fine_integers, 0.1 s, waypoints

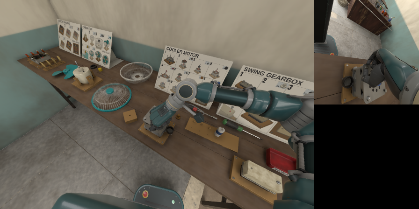R 373 52 114, 11 6 -99, -65 76 -2, 7, tips 17 31 106, 18 62 108, 7 44 74, -10 40 66, -22 39 60. Base. Camera 129 13 565, 63 13 -76, 20 -98 0
37317,5229,11351,-10440,28269,315,667,1728,3117,10630,1786,6191,10769,658,4378,7422,-995,4028,6564,-2175,3912,5951,0,0,0

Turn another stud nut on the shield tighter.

37298,5250,11337,-10434,28267,363,47,1728,3617,10630,1787,5685,10767,655,4389,7443,-997,4032,6566,-2142,3975,5934,1,3,1
